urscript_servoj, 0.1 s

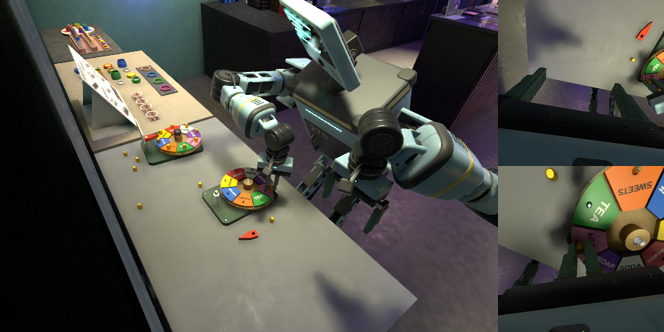R joints 131 10 -97 107 -84 83 51, 407 27 60, 2 0 -100, 71 -71 2, 13. L joints 151 59 -88 103 -69 112 -131, 455 328 266, 0 0 -100, 0 -100 0, 110. Torso joints 323. Base. Camera 892 523 740, -46 -60 -65, -82 58 5
servoj([2.2928, 0.1692, -1.6848, 1.8610, -1.4671, 1.4503, 0.8899]) # right
rq_move(224) # right
servoj([2.6345, 1.0311, -1.5375, 1.8063, -1.1976, 1.9469, -2.2894]) # left
rq_move(0) # left
set_torso([0.323])
set_base([0.000, 0.000, 0.0000])

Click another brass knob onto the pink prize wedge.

servoj([2.2882, 0.1747, -1.6852, 1.8660, -1.4658, 1.4472, 0.8876]) # right
rq_move(242) # right
servoj([2.6365, 1.0296, -1.5366, 1.8041, -1.1967, 1.9487, -2.2894]) # left
set_base([0.000, 0.000, -0.0001])
